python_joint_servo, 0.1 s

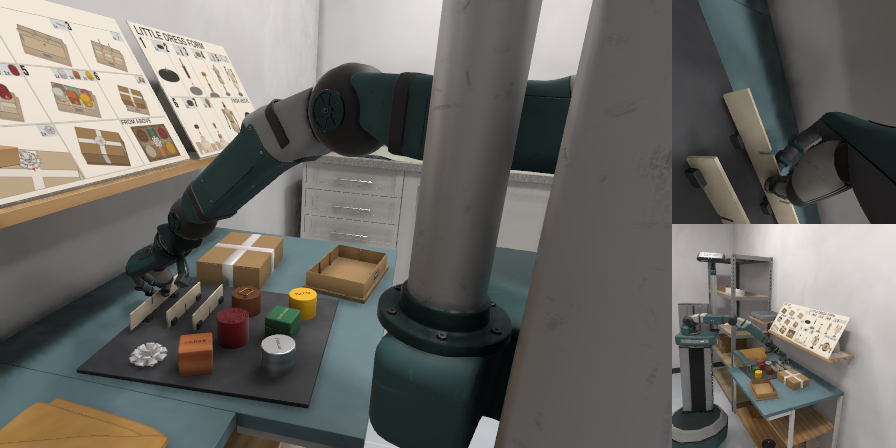R joints -86 80 48 6 -46, 134 783 47, 45 24 -86, -51 86 -2, 0, tips 17 39 124, 23 52 122, 3 49 119. Torso joints 680. Base. Camera -318 106 439, 81 50 -30, 54 -84 6
arm.servo_j([-1.494, 1.396, 0.839, 0.110, -0.794])
arm.gripper.move(0.000)
arm.move_thumb(0.017, 0.039, 0.124)
arm.move_index(0.023, 0.052, 0.122)
arm.move_middle(0.003, 0.049, 0.119)
torso.move(0.680)
base.move(0.000, 0.000, 0.000)

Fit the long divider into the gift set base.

arm.servo_j([-1.488, 1.324, 0.905, 0.124, -0.798])
arm.move_thumb(0.018, 0.057, 0.118)
arm.move_index(0.021, 0.043, 0.118)
arm.move_middle(0.005, 0.042, 0.114)
